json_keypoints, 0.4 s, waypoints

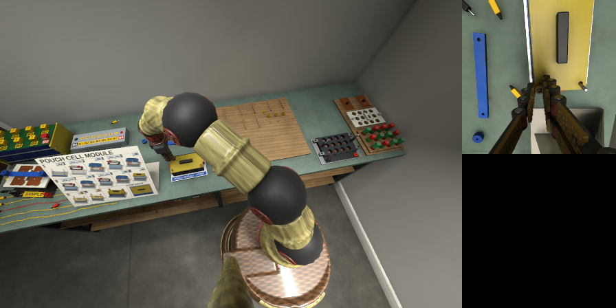R 479 472 90, 0 0 -100, -99 -11 0, 12. Camera 40 192 942, 45 -5 -89, -9 -100 0
{"arm": {"points": [479.3, 471.5, 209.7, 495.2, 473.4, 89.7, 463.7, 470.0, 89.7]}}

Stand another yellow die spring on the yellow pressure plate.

{"arm": {"points": [479.1, 470.8, 208.8, 502.5, 473.4, 88.9, 456.1, 468.5, 88.8]}}
